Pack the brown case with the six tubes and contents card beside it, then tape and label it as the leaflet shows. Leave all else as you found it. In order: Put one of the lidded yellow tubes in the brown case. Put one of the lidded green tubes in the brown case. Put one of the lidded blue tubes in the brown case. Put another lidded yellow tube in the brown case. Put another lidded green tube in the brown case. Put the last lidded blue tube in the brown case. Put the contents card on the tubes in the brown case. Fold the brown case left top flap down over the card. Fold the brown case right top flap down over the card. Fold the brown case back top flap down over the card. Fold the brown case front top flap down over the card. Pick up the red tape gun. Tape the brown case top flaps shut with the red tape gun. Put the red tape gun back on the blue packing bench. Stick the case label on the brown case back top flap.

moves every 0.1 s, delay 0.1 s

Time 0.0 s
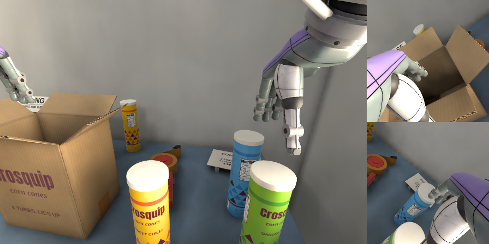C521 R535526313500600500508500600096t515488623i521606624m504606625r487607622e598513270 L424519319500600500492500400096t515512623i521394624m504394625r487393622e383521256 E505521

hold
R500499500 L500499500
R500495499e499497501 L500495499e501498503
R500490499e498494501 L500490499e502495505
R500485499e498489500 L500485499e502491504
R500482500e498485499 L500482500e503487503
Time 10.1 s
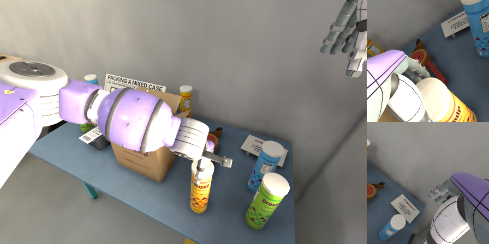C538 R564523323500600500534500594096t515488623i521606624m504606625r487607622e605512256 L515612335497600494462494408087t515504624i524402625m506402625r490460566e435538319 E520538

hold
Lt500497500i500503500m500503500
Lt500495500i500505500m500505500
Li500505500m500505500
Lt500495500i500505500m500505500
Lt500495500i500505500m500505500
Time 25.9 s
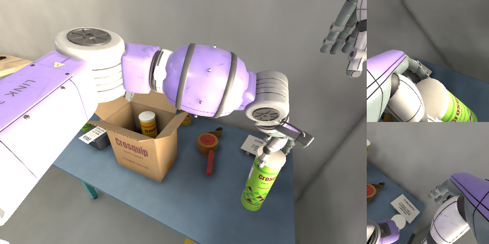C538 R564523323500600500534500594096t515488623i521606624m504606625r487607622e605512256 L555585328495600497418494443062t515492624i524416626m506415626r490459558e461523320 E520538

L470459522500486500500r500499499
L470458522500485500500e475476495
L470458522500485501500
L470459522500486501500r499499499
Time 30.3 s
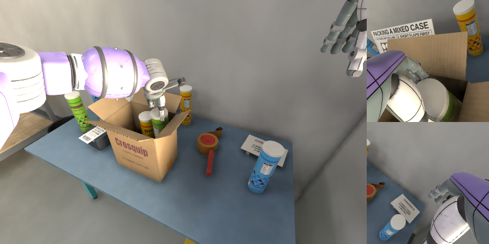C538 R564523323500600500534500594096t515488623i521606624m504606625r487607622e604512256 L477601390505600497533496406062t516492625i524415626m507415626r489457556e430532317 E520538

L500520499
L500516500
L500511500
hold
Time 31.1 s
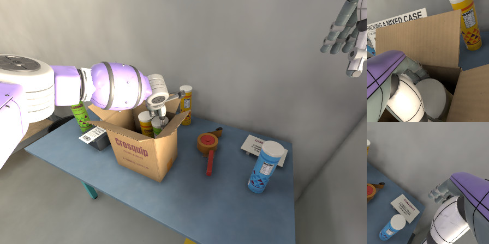C538 R564523323500600500534500594096t515488623i521606624m504606625r487607622e605512256 L477609390505600497533496406062t515493625i524415626m507415626r489457556e431535318 E520538

Lt500501500i500499500m500499500
Lt500501500i500498500m500498500
Lt500501500i500497500m500497500
Lt500502500i500497500m500497500
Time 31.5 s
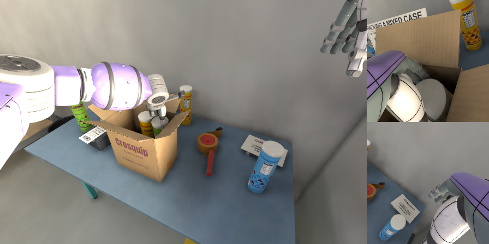C538 R564523323500600500534500594096t515488623i521606624m504606625r487607622e605512256 L477609390505600497533496406066t515495625i524414626m507413626r489457556e431535318 E520538

hold
hold
L500493500
L500481500
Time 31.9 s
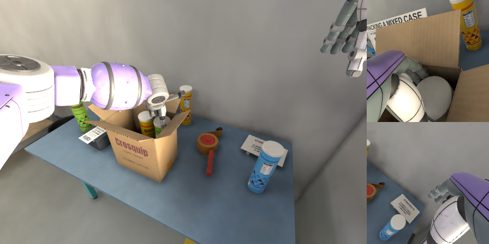C538 R564523323500600500534500594096t515488623i521606624m504606625r487607622e605512256 L477609390505600497533496406070t515496625i524411626m507411626r489457556e431535318 E520538

L500467500
L500454500e494478497
L502446499m500499500r500501504e495474496
L506445498i500499500r500501505e499475497
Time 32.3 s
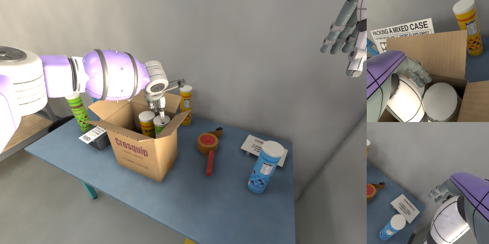C538 R564523323500600500534500594096t515488623i521606624m504606625r487607622e605512256 L477594390505600498533496406070t515496625i524411626m507411626r489457556e428527317 E520538

L514456495500503500500r501501505e503480498
L526469491500510500500r501501505
L537484488500515501500r500501505
L545499484499518501500r500501504
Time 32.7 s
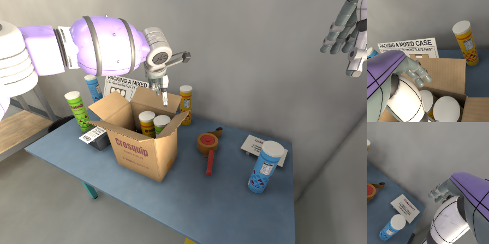C538 R564523323500600500534500594096t515488623i521606624m504606625r487607622e605512256 L485578387505600498525496403071t515497625i524410626m507410626r490459562e431521317 E520538

L550505483500520501500e519501506
L553507481500521501500e523500506
L553506481500520500500r500500501e525500506
L554506481500520500500e528503506
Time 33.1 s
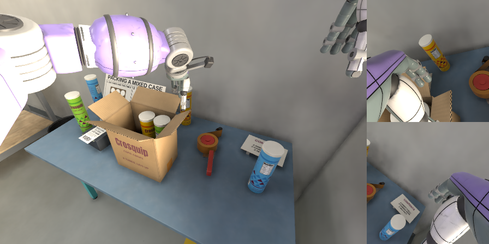C538 R564523323500600500534500594096t515488623i521606624m504606625r487607622e605512256 L509579379502600496493496400071t515497625i524410626m507410626r490460566e440521319 E520538

L553508482500520501500e529505505
L554505482500520500500e531504504
L553507481499519500500e532504502
L553507481500520500500
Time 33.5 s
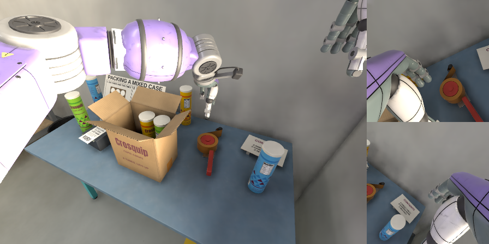C538 R564523323500600500534500594096t515488623i521606624m504606625r487607622e604512256 L530582371500600495465495406071t515497625i524410626m507410626r490460566e453523321 E520538

L554506481500520500500
L554507481500520501500
L553507481500520501500
L553507481500520500500e542510492
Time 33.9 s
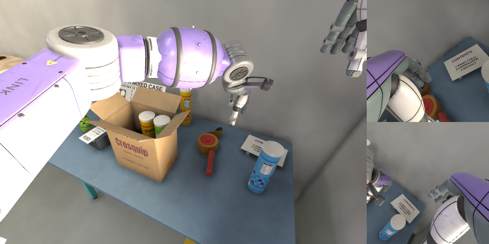C538 R564523323500600500534500594096t515488623i521606624m504606625r487607622e604512256 L553585363497600495440494420071t515497625i524410626m507410626r490460566e469527320 E520538

L552507482500520500500e543510489
L551505482501519500500
L544507484500516500500
L534503488500513500500
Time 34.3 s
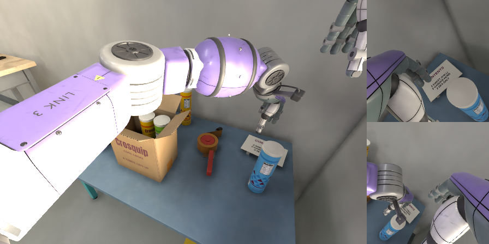C538 R564523323500600500534500594096t515488623i521606624m504606625r487607622e604512256 L573587356495600496421494439071t515497625i524410626m507410626r490460566e487532314 E520538

L521503492500508500500e522513488
hold
L501501500501501499500
hold
